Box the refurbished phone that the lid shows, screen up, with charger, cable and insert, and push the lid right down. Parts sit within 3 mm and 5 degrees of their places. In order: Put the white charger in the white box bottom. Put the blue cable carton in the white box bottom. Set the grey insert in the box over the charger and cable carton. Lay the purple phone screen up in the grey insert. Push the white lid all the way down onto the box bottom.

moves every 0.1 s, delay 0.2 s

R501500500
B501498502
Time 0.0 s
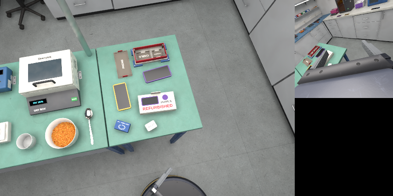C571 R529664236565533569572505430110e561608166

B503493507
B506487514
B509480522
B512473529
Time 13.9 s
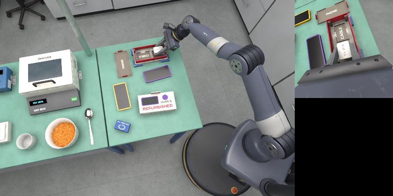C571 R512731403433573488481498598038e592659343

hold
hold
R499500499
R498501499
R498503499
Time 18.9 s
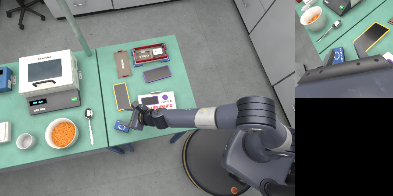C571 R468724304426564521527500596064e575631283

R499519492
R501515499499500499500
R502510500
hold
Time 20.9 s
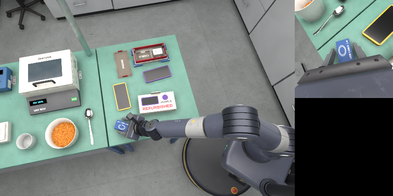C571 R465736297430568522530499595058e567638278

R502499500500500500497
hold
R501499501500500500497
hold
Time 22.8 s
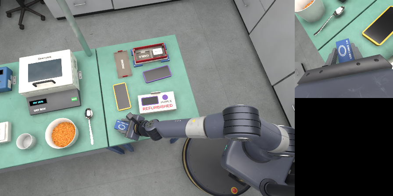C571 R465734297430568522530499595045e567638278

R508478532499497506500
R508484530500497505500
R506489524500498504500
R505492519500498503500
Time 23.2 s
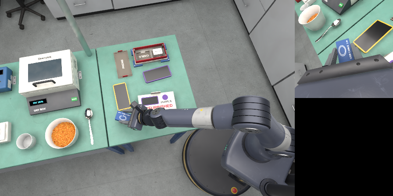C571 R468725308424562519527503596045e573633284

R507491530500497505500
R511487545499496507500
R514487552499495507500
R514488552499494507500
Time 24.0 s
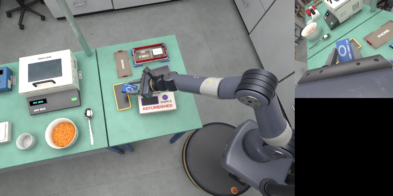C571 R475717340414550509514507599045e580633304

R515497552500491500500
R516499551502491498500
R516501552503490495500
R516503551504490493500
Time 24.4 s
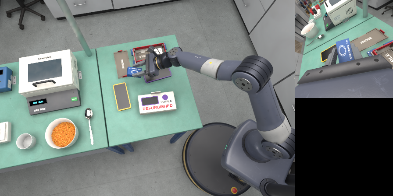C571 R481716362413549496500508600045e583639318

R516506549505492492500
R515508545506494492500
R512511539505495491500
R510514531504497492500
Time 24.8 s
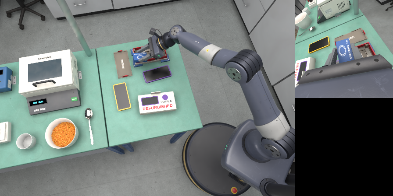C571 R488718387420559487485502599045e585652332

R506517519503498495500
R503518508502499498500
R501518502
R501515500
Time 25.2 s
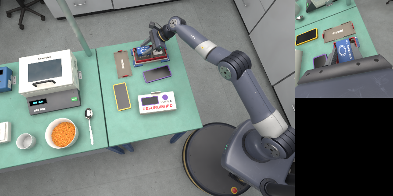C571 R491725399427567486481499598045e584666340

R501508499
hold
R500498499500500500500
hold
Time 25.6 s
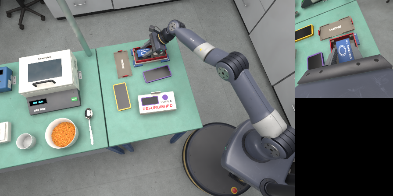C571 R492730399427567487481499598045e583669341

hold
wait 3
R500499498
hold
hold
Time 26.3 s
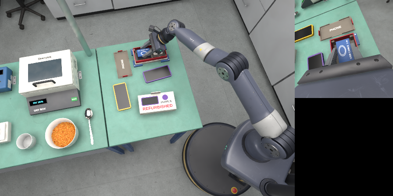C571 R491730399427567487481499598045e583669341

hold
R501500500
R501502500
R501504499
R501505499
R501505499
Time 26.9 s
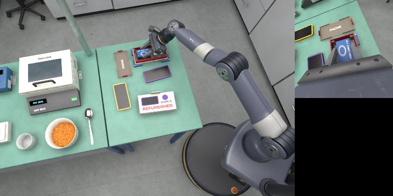C571 R491731399427567487481499598045e583670341

R501505500
R501505500
R501505499
hold
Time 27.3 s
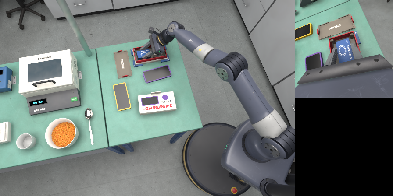C571 R491733399427567487481499598045e582671342

hold
R501500499500500500506
hold
hold
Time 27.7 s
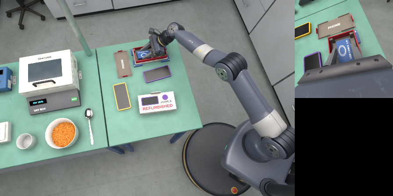C571 R491735399427567487481499598045e582671342

R500499500
R500498500
R501491499
R501483499
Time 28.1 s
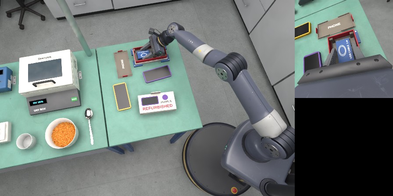C571 R491735399427567487481499598051e582671342

R499478498500502502500
R496478496499504504500
R492480492499509507500
R490486490498513509500
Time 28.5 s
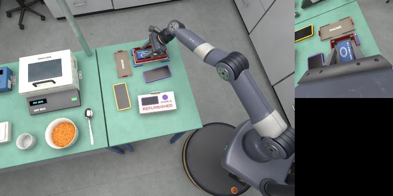C571 R491729398426567487482499598051e583668341

R489490488498515510500
R489493489499517509497
R488494488499518507500
R489495488500519505500
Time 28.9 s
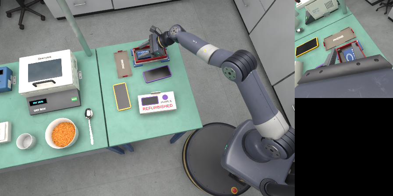C571 R487723395418557499499500600051e584657335

R489496488501519503500
R490497488501519502500
R490499488501519501500
R491500488501519499497
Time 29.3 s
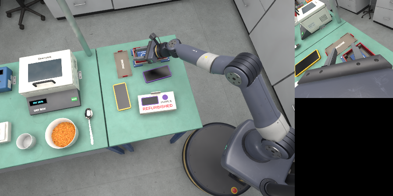C571 R482721390416550522527501596048e581648326

R491500488501520499500
R491500488501520499500
R492502487501520499500
R492501487502519499500
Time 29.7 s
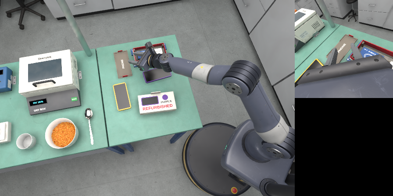C571 R478721385426550546553501585045e576645316

R492502487501519499500
R492503488500520498500
R493504488498519498500
R494505487497519498500
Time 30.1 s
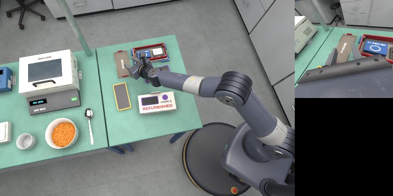C571 R474722379443550565575499566045e569647308

R494505486495519498500
R494507486494518498500
R495509487493516498500
R496511488492514498500
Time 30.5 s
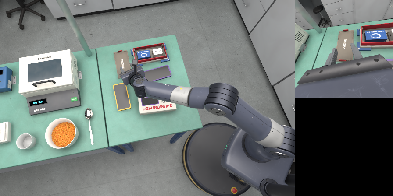C571 R470725373465555576591499542045e560655301

R498514491493510499500
R499516494496506500500
R500515498
R501513500
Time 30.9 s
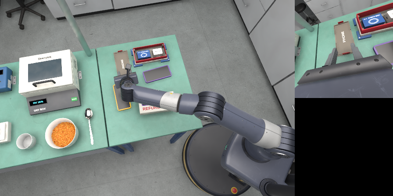C571 R468729368481564575597500524045e554666299

R502507501500500500500
hold
R501499501
hold
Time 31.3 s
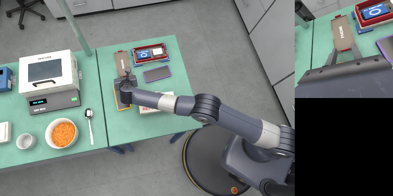C571 R468736367484565574598500521045e552670299

hold
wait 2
R502499500
hold
hold
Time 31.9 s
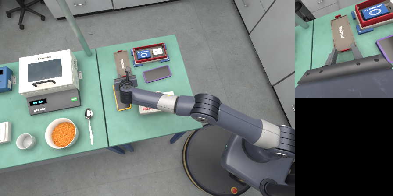C571 R468736367484565574598500521045e552670299

hold
R502502501
R502504502500500500495
hold
R501500500500500500495
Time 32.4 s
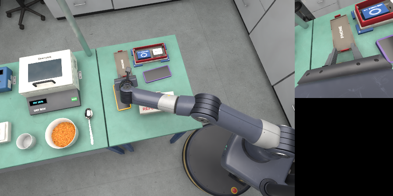C571 R468736367484565574598500521045e552670299

R501500500
R501500500499500500495
hold
R501498500500500500495
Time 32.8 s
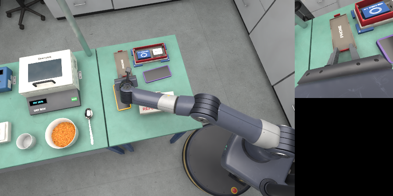C571 R468738368484565574598500521031e552671299

hold
R501499500500500500495
hold
R502499500500500500495
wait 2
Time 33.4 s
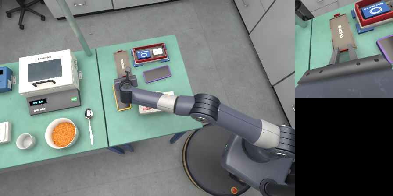C571 R468738368485566574598500521027e552671299

hold
R501492501501500501500
R502484502501499501500
R506477504503496501500
R510475508505492501500
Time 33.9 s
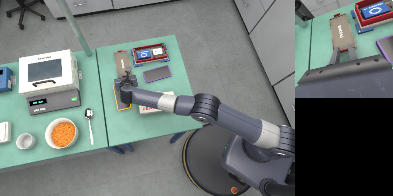C571 R468737368484565574598500521027e552670299

R514476512506488500500
R517479515507485500500
R519482517507483500500
R520485516505482500500
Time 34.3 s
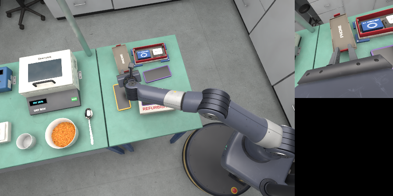C571 R471727371475560576595499532027e558658300

R521488516504482500500
R522490516503482501500
R522492515501481501500
R522493515500481500500
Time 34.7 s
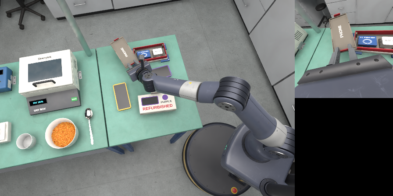C571 R479721378456554572584495555027e569644305

R523494515500481500500
R523495516499481501500
R524496515499481501500
R524496515500481502500
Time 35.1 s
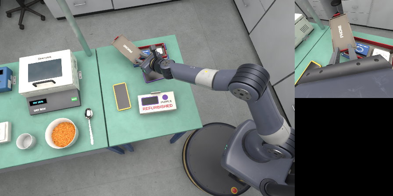C571 R488718385437553558565494576027e580637312

R524497514500481501500
R523498514499482501500
R524499514498482500500
R524500514499481498500
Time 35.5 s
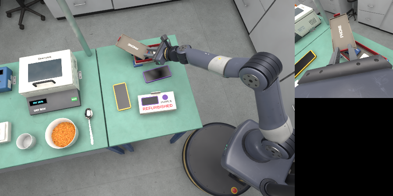C571 R498717392423552537541495591027e589636321

R524502513499481497500
R524504512499482496500
R524505512499482495500
R523507512499483494500
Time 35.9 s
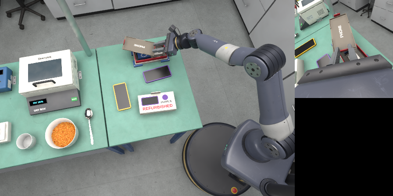C571 R508717398417555514514496599027e596640331

R521510510499485493500
R518511508500488494500
R512512505500492496500
R506512502499496497500
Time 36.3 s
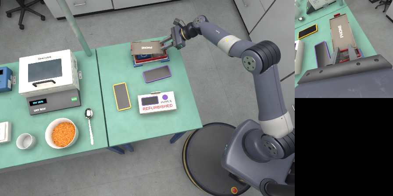C571 R518721403422562493489498599027e599649340

R502508500
hold
hold
hold
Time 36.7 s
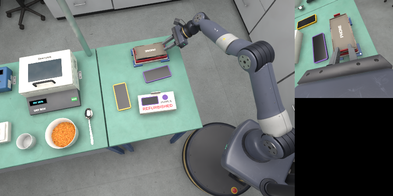C571 R521726405426566486481499598027e599655344

hold
hold
R500499498
hold
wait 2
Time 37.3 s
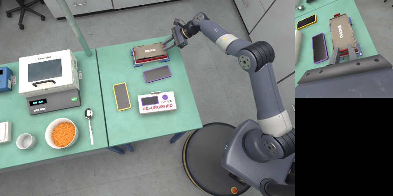C571 R521726405426566486481499598027e599655344

R501500499
R501501499
R501503499
R501504499
R500504499
R500504499
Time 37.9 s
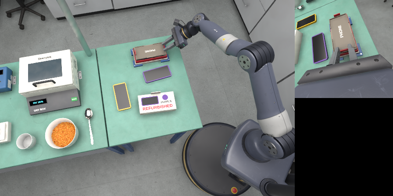C571 R521727405426566486481499598027e599655344

R501504499
R501504499
R501502499
hold
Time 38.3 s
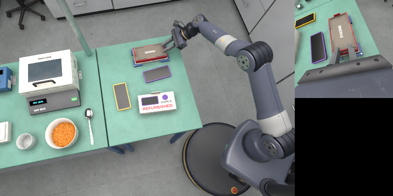C571 R520729405426566486481499598027e598656344

R501500499500500500500
hold
R501500499500500500510
R501500499500500500508
hold
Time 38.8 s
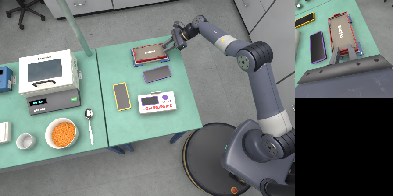C571 R521730405426565487481499598027e598656344

hold
R500498499
R500493499
R500487498500500500516
R499481492501499499500
